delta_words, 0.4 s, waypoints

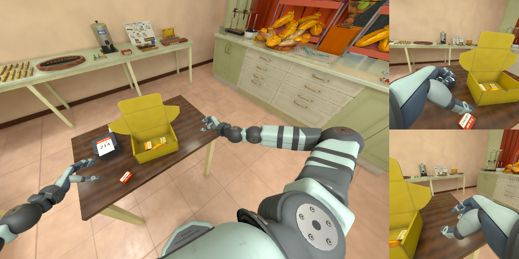R 40 500 468, -77 61 20, 16 -12 98, 24, tips 12 14 104, 13 64 105, 5 37 62, -9 34 56. L -404 500 225, 63 56 54, 60 9 -80, 69, tips 12 2 105, 17 -81 105, 4 -78 105, -11 -80 102. Base. Head -24 49. Camera 687, 0 75 66, 100 0 0

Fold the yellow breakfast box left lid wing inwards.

R right 0t500501500i500499500m500500500r500500500 L right 0 tipaway 0 close 9t500508499i495492499m502541462r502545456 B500500500
